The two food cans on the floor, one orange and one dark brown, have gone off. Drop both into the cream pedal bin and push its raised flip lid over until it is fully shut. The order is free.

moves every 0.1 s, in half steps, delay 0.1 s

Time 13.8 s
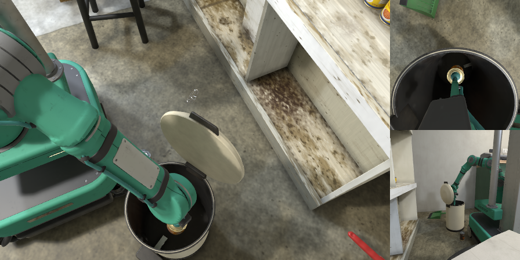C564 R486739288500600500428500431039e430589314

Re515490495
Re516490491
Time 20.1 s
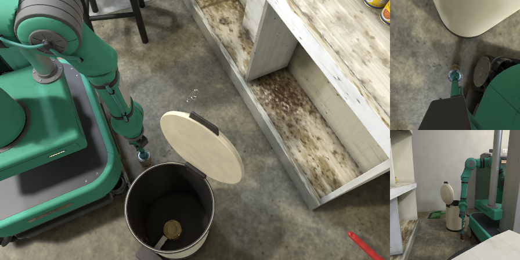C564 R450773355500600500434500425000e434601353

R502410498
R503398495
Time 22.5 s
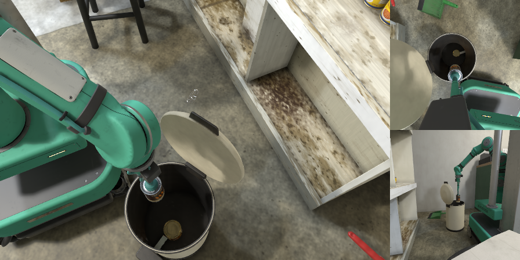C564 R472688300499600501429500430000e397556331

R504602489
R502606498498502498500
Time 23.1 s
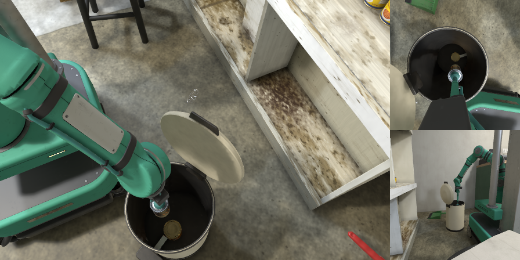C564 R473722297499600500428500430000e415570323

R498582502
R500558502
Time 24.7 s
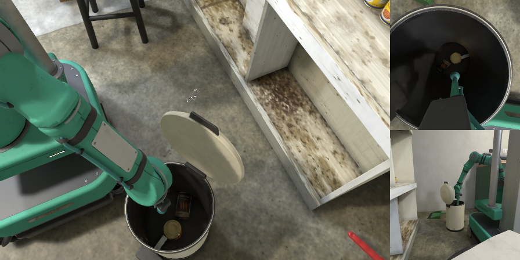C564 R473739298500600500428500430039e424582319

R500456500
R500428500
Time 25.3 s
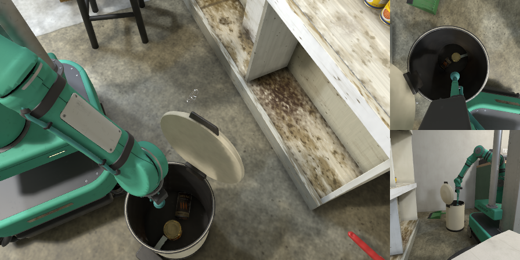C564 R473713298501600500428501430039e411567325

R498394520500500500500
R498396528500500498500
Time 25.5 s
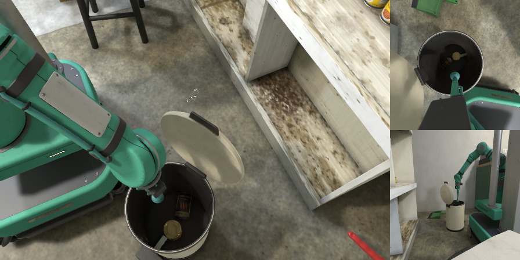C564 R473705300501600500428501430039e408564326

R499400536501500496500
R500402543501500494500
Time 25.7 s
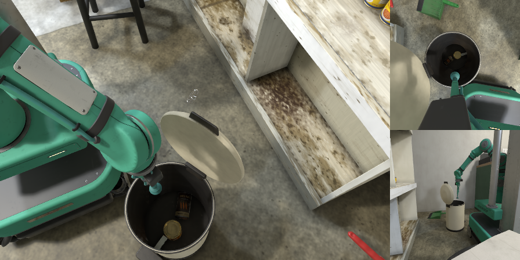C564 R473691304504600499428502430039e397557332

R496406550501500494500
R497408555501500494500
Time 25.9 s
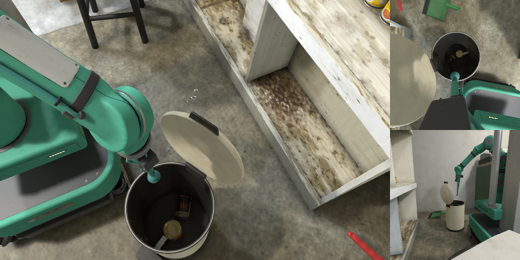C564 R472681310507600499428504430039e390554336

R499410557501500494500
R499410557501500494500
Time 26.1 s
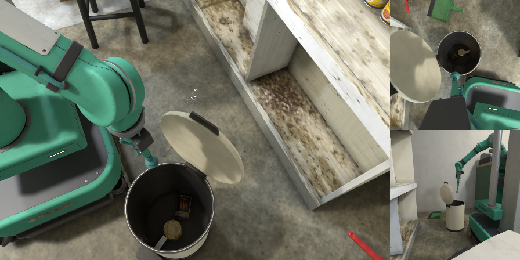C564 R472671316509600499428506430039e382551340

R498410559502500492500
R503416564502500492500
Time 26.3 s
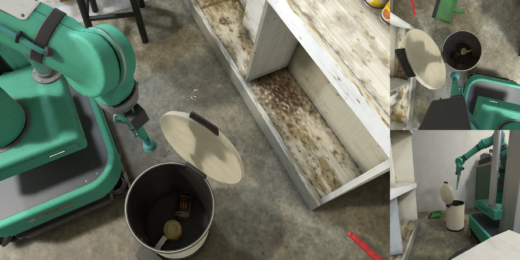C564 R472664320512599499429507430039e379550341

R512422570501500494500
R527440577501500494500
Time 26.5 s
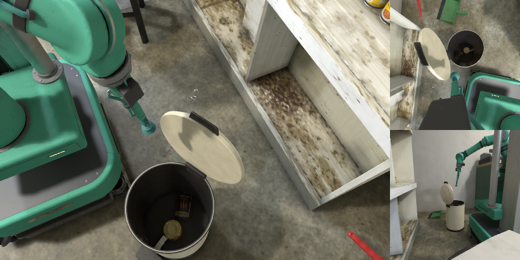C564 R473653330515599498429510430039e370548344

R540458584501500494500
R552480584501500494500
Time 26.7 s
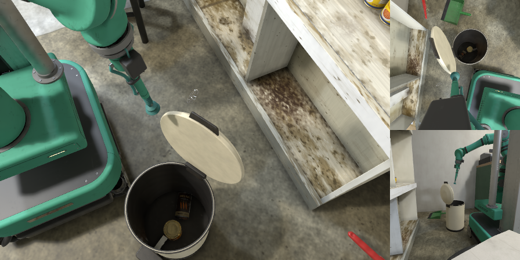C564 R476649337517598498429511430039e370548344

R564496578503500495500
R577512554
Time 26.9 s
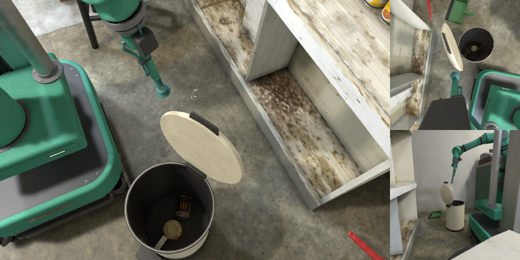C564 R484648348519598498429512431039e376549345

R587522524503498496500
R587528485
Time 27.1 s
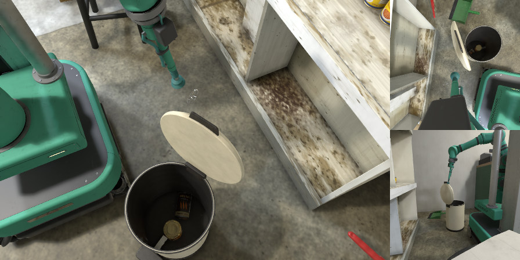C564 R494650351519598498429513430039e386550346

R581528453501500496500
R569528440
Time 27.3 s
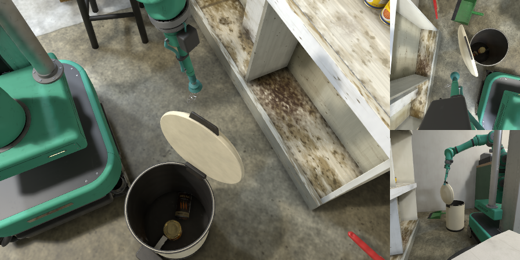C564 R503653347520598499429513430039e395553345

R558524446
R541516459
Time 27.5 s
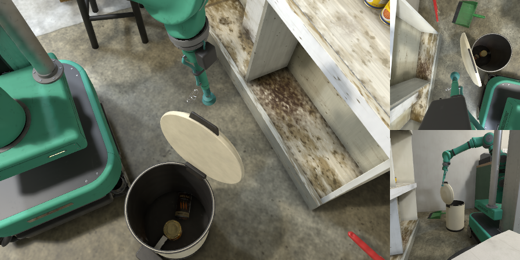C564 R510656341520598499430514430039e402555344

R526508475
R513502488
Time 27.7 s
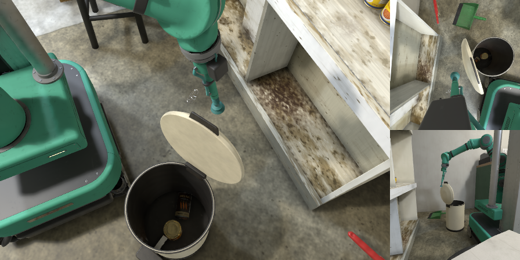C564 R512658338520598499430514430039e403556343

hold
hold
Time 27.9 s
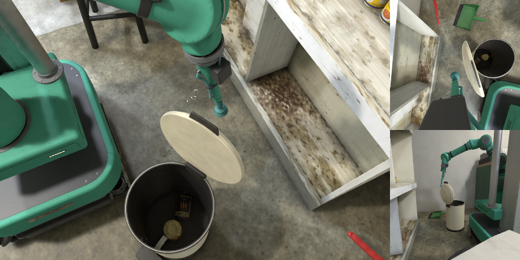C564 R513658337521598499430514430039e405557343

hold
R498498500
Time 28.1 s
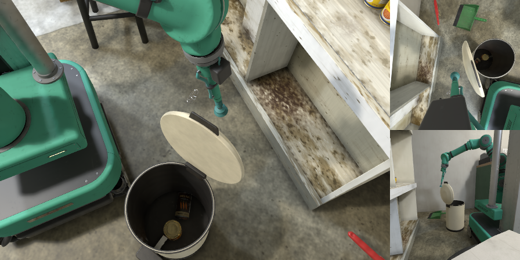C564 R513658337521598499430514430039e405557343

R496498497
R490496488
R484494478
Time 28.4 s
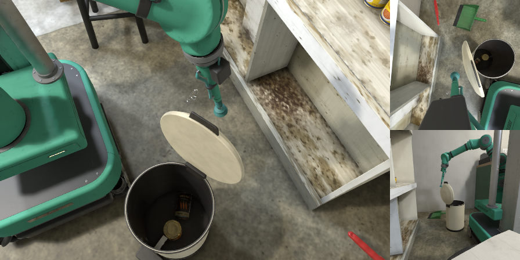C564 R513658337521598499430514430039e404556342

R479492473
R476494469
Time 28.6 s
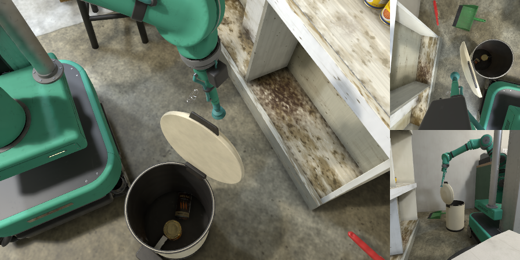C564 R511657334521598499430514430039e402556342

R473494464
R473490464
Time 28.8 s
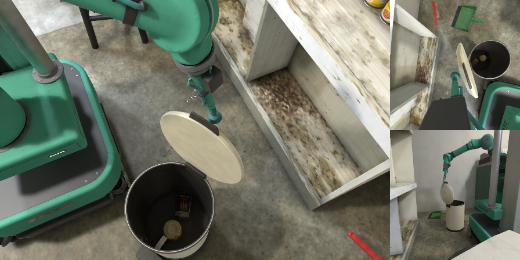C564 R508657331521598499430514430039e399555341

R471492463
R468492459
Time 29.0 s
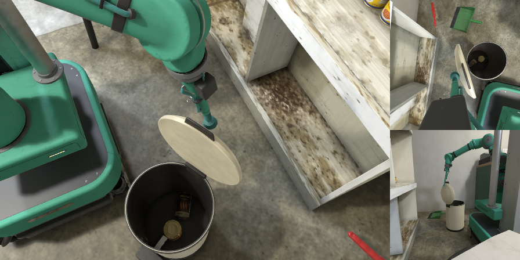C564 R506656328521598499430514430039e398554340

R461496449
R457500442
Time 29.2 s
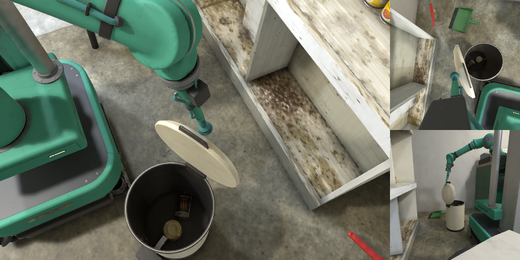C564 R502656322521598499430515430039e394553339

R451510437
R448518432
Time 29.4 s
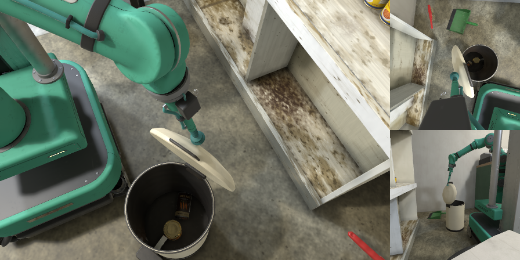C564 R497656315521598499430515430039e391552338

R446528432
R448534434
